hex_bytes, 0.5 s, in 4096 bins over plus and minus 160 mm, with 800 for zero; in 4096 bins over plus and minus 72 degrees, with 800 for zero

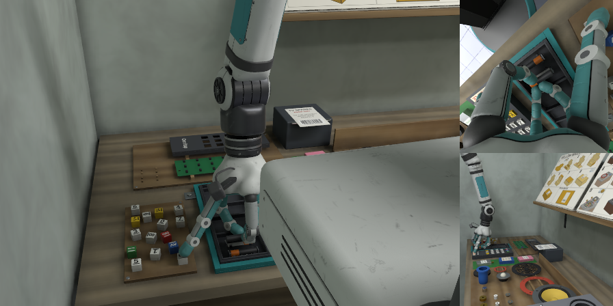R 26 452 563, 3 98 -21, -19 21 96, 8, tips 0 -12 133, 104 -33 137, 7 10 133, -7 10 133, -104 -34 136. Base. Camera 1289, 0 46 89, 100 0 0

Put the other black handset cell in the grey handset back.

80080A809800800800F6280080580D7E78078197FF81D8137FE80C80D7F37FA7F6800800800
